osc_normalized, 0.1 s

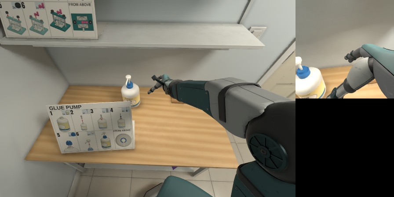R 451 472 277, -6 66 -75, 100 10 0, 96, tips 15 -12 123, 21 104 125, 4 106 125. Base. Head 34 50. Camera 4 216 779, 53 36 -77, 56 -83 0

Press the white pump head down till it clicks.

[0.000, 0.000, 0.000, 0.000, 0.000, 0.000, -1.00, 0.000, 0.000, 0.000, 0.000, 0.000, 0.000, 0.000, 0.000, 0.000, 0.000, 0.000, 0.000, 0.000, 0.000]
